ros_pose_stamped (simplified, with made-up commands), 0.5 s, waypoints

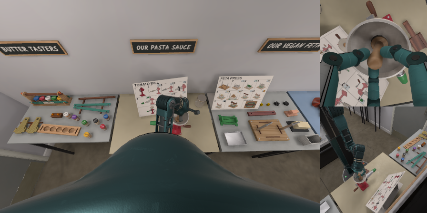R 418 -129 260, 9 -16 -98, -49 85 -18, 22, tips 0 -16 152, 18 10 152, -18 11 153. Base. Camera 97 -1 901, 51 -1 -86, -2 -100 0
pose: {position: {x: 0.4177, y: -0.1285, z: 0.2604}, orientation: {x: -0.256, y: 0.962, z: -0.089, w: 0.025}}
gripper: {position: 0.0217}
thumb: {thumb_x: 0.0000, thumb_y: -0.0156, thumb_z: 0.1518}
index: {index_x: 0.0181, index_y: 0.0104, index_z: 0.1525}
middle: {middle_x: -0.0183, middle_y: 0.0105, middle_z: 0.1526}
base: {forward: 0.0000, left: 0.0000, turn_left: 0.000}

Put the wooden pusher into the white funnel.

pose: {position: {x: 0.4184, y: -0.1286, z: 0.2822}, orientation: {x: -0.256, y: 0.962, z: -0.089, w: 0.024}}
gripper: {position: 0.0650}
thumb: {thumb_x: 0.0000, thumb_y: -0.0412, thumb_z: 0.1519}
index: {index_x: 0.0370, index_y: 0.0217, index_z: 0.1523}
middle: {middle_x: -0.0372, middle_y: 0.0218, middle_z: 0.1524}
